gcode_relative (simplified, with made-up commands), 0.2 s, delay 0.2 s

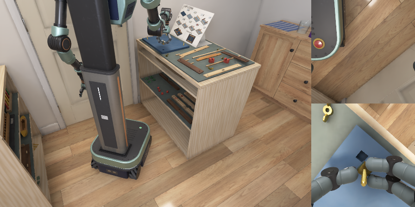R 540 -212 875, -16 1 -99, 4 100 1, 9, tips 0 -14 129, 12 11 130, -12 11 130. L 80 285 549, -1 6 -100, 3 100 6, 126, tips 0 75 145, 12 -74 147, -12 -74 147. Base. Camera -967 -564 1480, 75 21 -62, 27 -96 0

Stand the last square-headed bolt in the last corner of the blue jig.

T1 G91 G1 X-1.7 Y-2.8 Z-11.9 A-3.0 B0.1 C1.0 S0.0
